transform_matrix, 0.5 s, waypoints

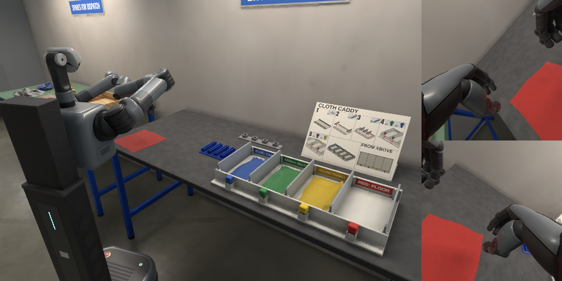R 586 -5 189, 0 -1 -100, 80 -60 0, 26, tips 17 25 124, 25 68 124, 6 68 124, -14 68 121. L 692 144 191, 1 0 -100, -79 61 -1, 27, tips 17 -25 123, 25 -68 125, 6 -68 125, -14 -68 121. Base. Camera -768 -911 728, 85 31 -43, 33 -94 -4
right matrix: 0.596 0.803 -0.002 0.586 0.803 -0.596 -0.006 -0.005 -0.006 0.002 -1.000 0.189; gripper: 0.026; thumb: 0.017 0.025 0.124; index: 0.025 0.068 0.124; middle: 0.006 0.068 0.124; ring: -0.014 0.068 0.121
left matrix: -0.612 -0.790 0.008 0.692 -0.790 0.612 -0.004 0.144 -0.001 -0.009 -1.000 0.191; gripper: 0.027; thumb: 0.017 -0.025 0.123; index: 0.025 -0.068 0.125; middle: 0.006 -0.068 0.125; ring: -0.014 -0.068 0.121
base: 0.000 0.000 0.000

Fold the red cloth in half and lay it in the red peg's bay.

right matrix: 0.596 0.803 -0.002 0.586 0.803 -0.596 -0.004 -0.007 -0.004 0.001 -1.000 0.189; gripper: 0.027
left matrix: -0.613 -0.790 0.007 0.692 -0.790 0.613 -0.002 0.140 -0.003 -0.007 -1.000 0.191; index: 0.026 -0.069 0.124; middle: 0.006 -0.069 0.125
base: -0.007 0.000 0.059
